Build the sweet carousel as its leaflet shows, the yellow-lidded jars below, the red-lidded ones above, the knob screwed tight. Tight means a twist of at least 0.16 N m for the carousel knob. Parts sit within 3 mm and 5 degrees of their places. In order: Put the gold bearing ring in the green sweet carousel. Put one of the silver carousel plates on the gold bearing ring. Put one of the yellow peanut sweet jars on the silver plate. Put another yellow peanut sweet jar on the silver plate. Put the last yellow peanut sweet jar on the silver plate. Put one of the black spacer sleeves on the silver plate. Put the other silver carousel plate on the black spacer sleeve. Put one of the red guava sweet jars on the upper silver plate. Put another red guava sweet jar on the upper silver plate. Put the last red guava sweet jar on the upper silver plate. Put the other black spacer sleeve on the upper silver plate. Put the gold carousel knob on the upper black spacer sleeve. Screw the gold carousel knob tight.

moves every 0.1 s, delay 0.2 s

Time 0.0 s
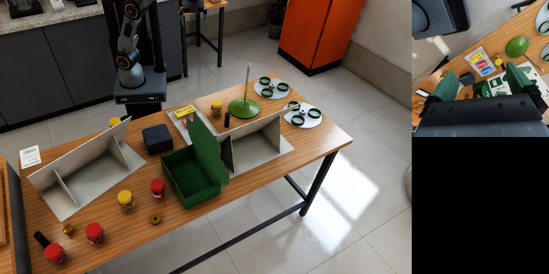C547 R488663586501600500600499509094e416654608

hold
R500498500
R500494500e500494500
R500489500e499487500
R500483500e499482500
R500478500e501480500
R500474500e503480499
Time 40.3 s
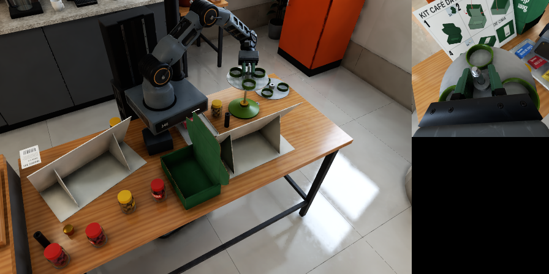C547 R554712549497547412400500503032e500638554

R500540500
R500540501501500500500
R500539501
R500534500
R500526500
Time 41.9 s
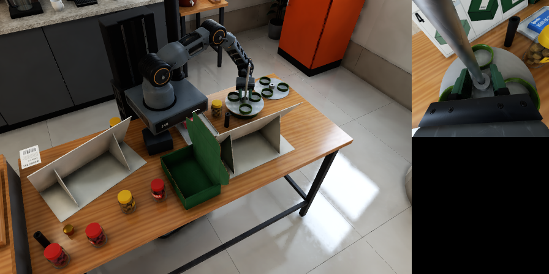C547 R554749549497547412400500503039e509662560

R500497504
R501490512
R501481519500501500531
R501474520500502500500
R500466515500505500500
R498458507501508500500
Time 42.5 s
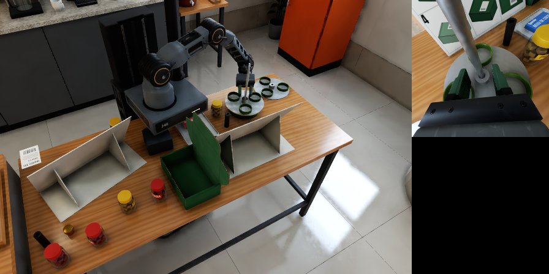C547 R554746553497547412400500503045e508661561

R498453500502511499500
R498452497502513499500
R497452495502514500500
R495453491502516500500
R493455486503520499500
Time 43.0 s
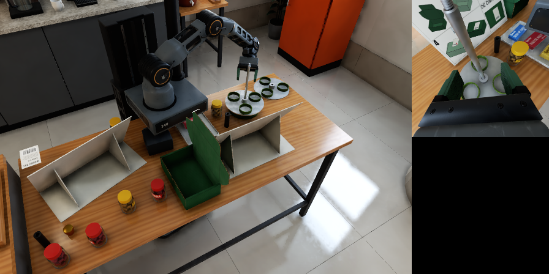C547 R554721558483550415402500520076e505650558

R492459480503524498500
R490464474503527498500
R489469468504530497500
R488476463504531496500
R488483460503532496500
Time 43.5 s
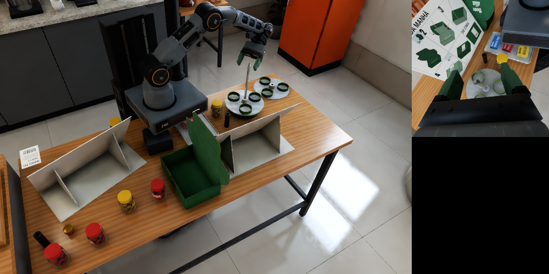C547 R550698549452556432418500557076e504637546

R488487459503532496500
R488489459502532495500
R489489459501532495500
R490488459501532495500
R490488459500532495500
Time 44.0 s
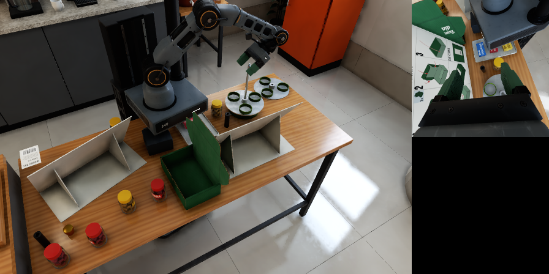C547 R543688527428564474466500594076e501625525

R490489459500532494500
R492489458499532494500
R492488458498532495500
R493489458497531495500
R493489457497531495500
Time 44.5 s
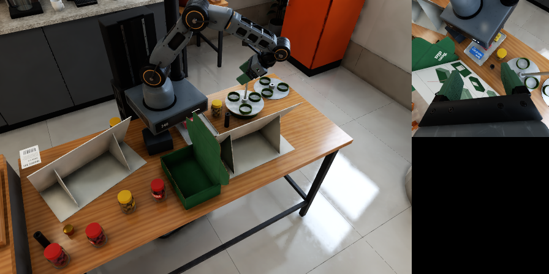C547 R539682506432571516522500598076e492618508

R493489457496532496500
R493489456495532497500
R494488456495531497500
R494489455495531497500
R493490455494532498500
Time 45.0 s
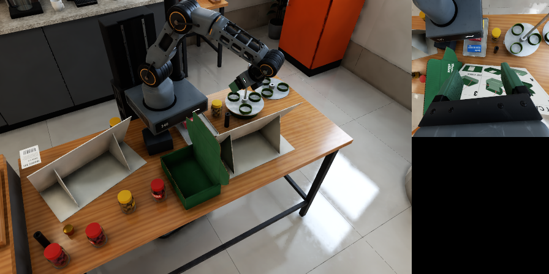C547 R535676482459578546575500566076e482614496

R491490455494533498500
R481495458494532499500
R467504463493530500500
R456512471492528501500
R449516477492526502500
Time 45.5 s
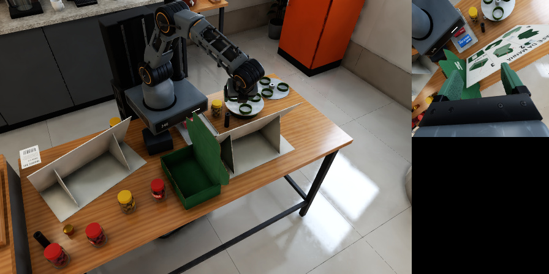C547 R531670456495585553600500509076e473613489

R446519480493525502500
R445521481493524503500
R446523480493524504500
R447524479494524505500
R448527478494524505500
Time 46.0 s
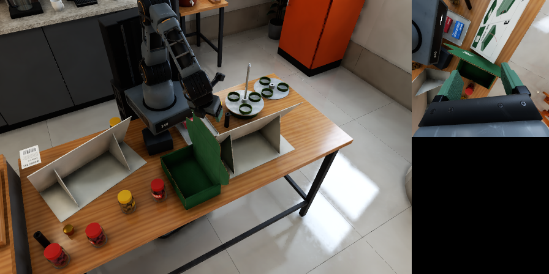C547 R501679440519591536588500453076e457607495

R449530478494524506500
R451533477495524507500
R454536476496524507500
R455538476497524507500
R456539476497524507500
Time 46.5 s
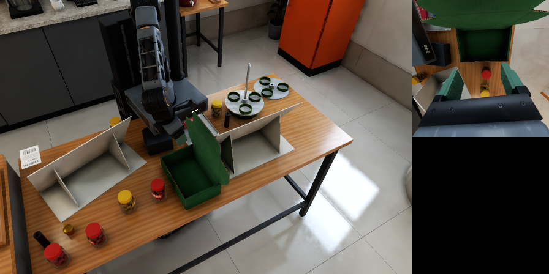C547 R475692428523596517560500420076e451607494

R458540476497524507500
R458541476498524508500
R458541476499524508500
R458541476500524508500
R459540477500523508500
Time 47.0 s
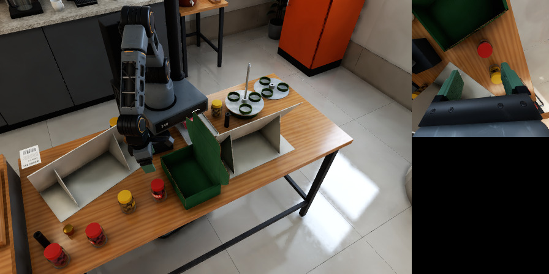C547 R448716413514599502512500401076e445613478

R461538478500522507500
R468531482501518506500
R478522487501512504500
R489513493500507503500
R496506497
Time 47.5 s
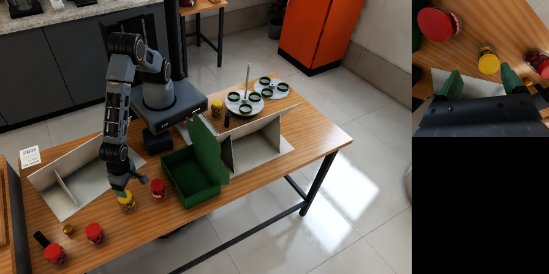C547 R428735402503600499472500404076e437627461

R500501499
hold
hold
hold
hold
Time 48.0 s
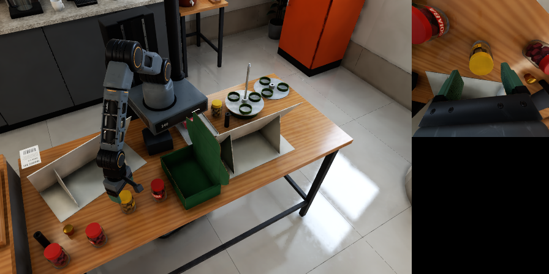C547 R423740399500600500463500407076e436630458

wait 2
R501510498
R501520496
R501521497
R501516499
R500508500500500500500
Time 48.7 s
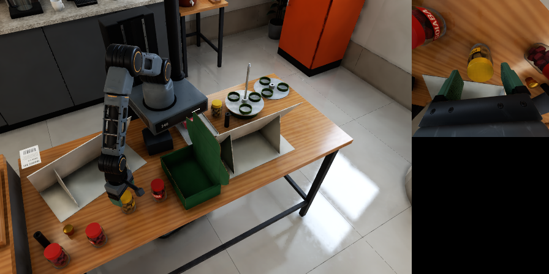C547 R424744398500600500463500407076e435633456

hold
R500500501
R501500501500500500460
R500500500500500500460
R500500500500500500460
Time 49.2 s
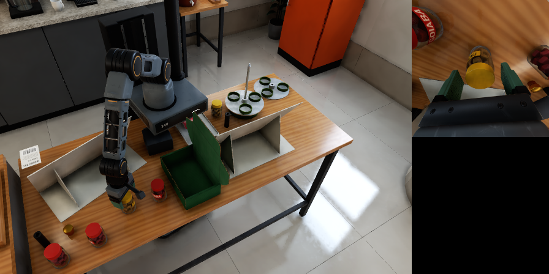C547 R424748398500600500463500407076e435635454

R500500500
R500500500500500500460
R500500500500500500460
R500500500500500500460
R500500500500500500490
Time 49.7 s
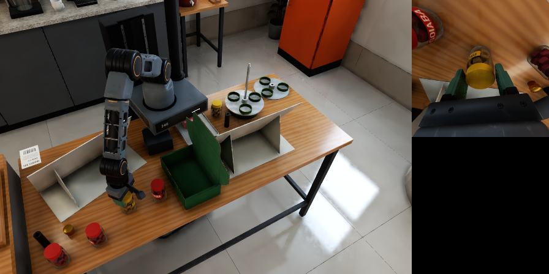C547 R424749398500600500463500407052e435635454

R500500500500500500490
R500500500500500500490
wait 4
R500489500
R500475500
R500459500500498500500
R500447500500497500500
R500440499500497500500
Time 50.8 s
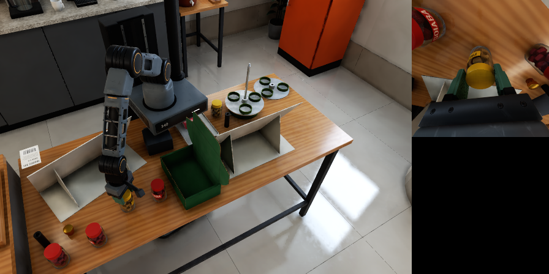C547 R424743398500600500463500407051e436632456

R500439499500496500500
R500438499500496500500
R500438500500496500500
R500439500501496500500
R500439499501496500500
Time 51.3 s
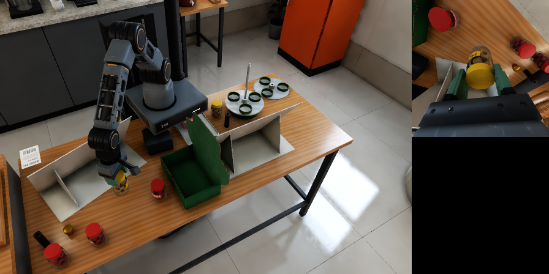C547 R424711398500600500470500405051e438619470

R504439501500496500500
R510440505500495500500
R521445510500493500500
R531453515500491500500
R541465521500490500500
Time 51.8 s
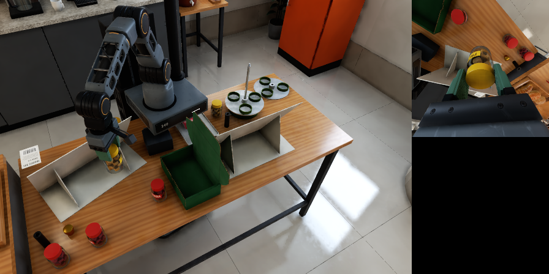C547 R425681399500600500477500403051e441612481

R548477525500490500500
R553489527500490499500
R555498527500490499500
R555502528501491500500
R554502528501491500500
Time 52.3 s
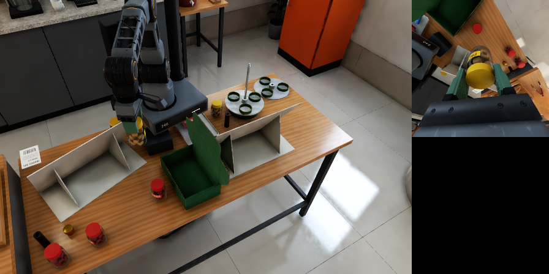C547 R449661412500600500496500400051e448606497

R554503528500490499500
R555503527500490499500
R555503527500491500500
R555503528500491500500
R554503529500490499500
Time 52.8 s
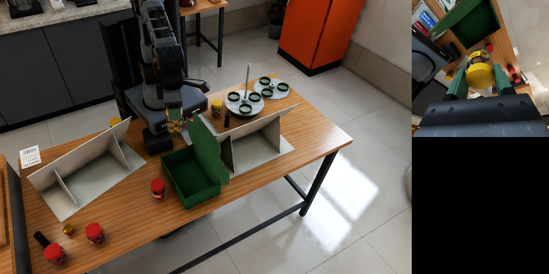C547 R476662426500600500513500401051e451604507

R553504530500490499500
R552505533501490499500
R550505536501490499500
R546505540500490500500
R543506543500491500500
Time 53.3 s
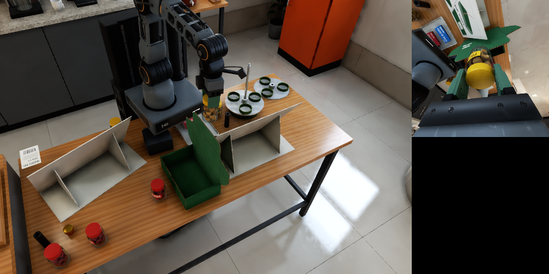C547 R509664444500600500533500405051e454604509

R540507546500490499500
R537507548501490499500
R533507551501490500500
R531508553500490500500
R529508554500491499500
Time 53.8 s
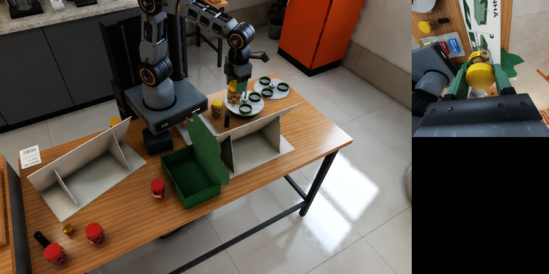C547 R532667469500600500550500413051e458604510

R527508555501491499500
R527508555501490500500
R528509554500490500500
R528508554500491499500
R528508555501491499500
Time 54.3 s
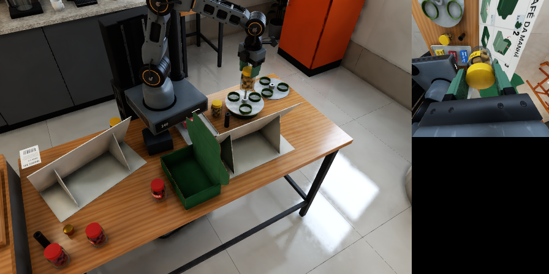C547 R547671499500600500565500424051e465605513

R528508555501491500500
R528509555500490500500
R528510555500490499500
R527511555501491499500
R525518553501490500500
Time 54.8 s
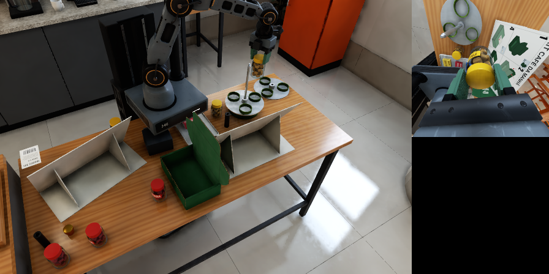C547 R562676529500600499578500437051e479610520

R522528550500490500500
R516540542500491500500
R510549532501491499500
R503556519501493499500
R496560509500495500500
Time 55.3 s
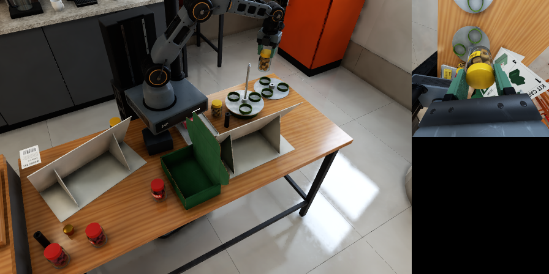C547 R574689557499600499588500452051e495621531

R492559501500495500500
R490555496501496500500
R491542495501498500500
R494527496500499500500
R497512498
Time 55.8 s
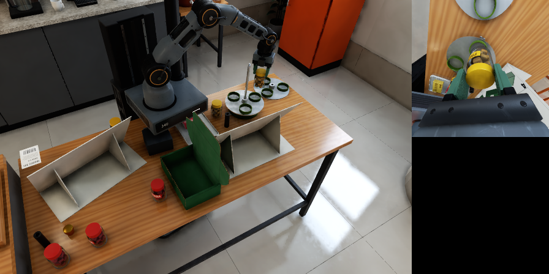C547 R572720562500600500592500462051e502629536

hold
hold
R500499500
hold
hold
R498506500
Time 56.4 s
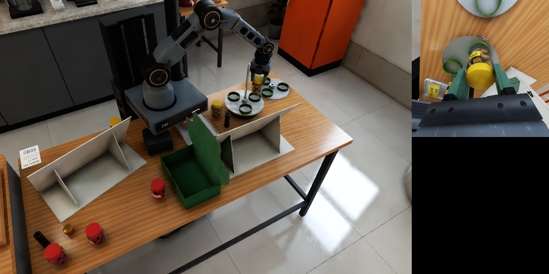C547 R570728561500600500593500463051e504631536

R496512499
R497513499
R499510500
R499510500
R500510499499501500500
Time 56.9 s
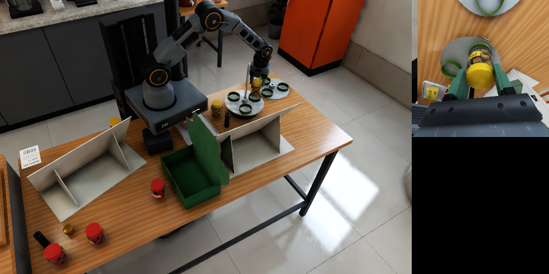C547 R569732561500600500593500463051e505632537

R501506496499506500500
R502502494500512500500
R503500491500517499500
R504500489500519499500
R503499489500519500500
